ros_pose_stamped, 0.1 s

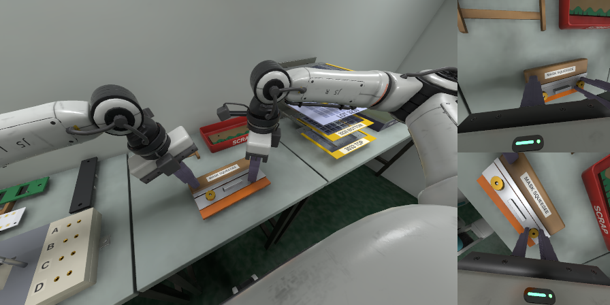R 369 -226 46, 0 0 -100, 78 -63 0, 26. L 414 -59 44, 2 -32 -95, 8 -95 32, 0. Base. Camera 143 -36 403, 65 -32 -69, -44 -90 0
right_pose: {position: {x: 0.3693, y: -0.2255, z: 0.0458}, orientation: {x: 0.902, y: 0.433, z: 0.001, w: 0.000}}
right_gripper: {position: 0.0257}
left_pose: {position: {x: 0.4135, y: -0.0586, z: 0.0445}, orientation: {x: 0.986, y: 0.040, z: 0.005, w: 0.160}}
left_gripper: {position: 0.0000}
base: {forward: 0.0000, left: 0.0000, turn_left: 0.000}

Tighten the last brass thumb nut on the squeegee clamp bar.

right_pose: {position: {x: 0.3693, y: -0.2255, z: 0.0458}, orientation: {x: 0.943, y: 0.332, z: 0.001, w: 0.000}}
right_gripper: {position: 0.0204}
left_pose: {position: {x: 0.4136, y: -0.0586, z: 0.0394}, orientation: {x: 0.987, y: 0.040, z: 0.004, w: 0.158}}
